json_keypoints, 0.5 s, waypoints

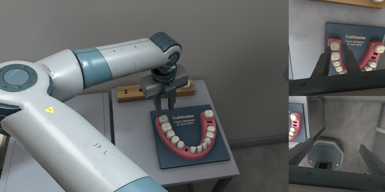R 536 -100 1024, 0 0 -100, 0 -100 0, 128. L 559 286 847, 2 -8 -100, 34 -94 8, 32. Camera 91 368 1506, 62 -2 -78, -3 -100 0
{"right": {"points": [536.3, -99.3, 1143.7, 536.0, -25.5, 1023.6, 536.0, -173.5, 1023.9]}, "left": {"points": [555.8, 295.9, 966.1, 567.3, 261.8, 848.7, 549.7, 310.9, 844.4]}}

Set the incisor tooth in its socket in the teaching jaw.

{"right": {"points": [536.1, -99.4, 1143.7, 535.9, -25.5, 1023.7, 536.0, -173.5, 1023.8]}, "left": {"points": [619.9, 274.4, 964.9, 647.4, 252.9, 847.1, 605.5, 283.9, 843.3]}}
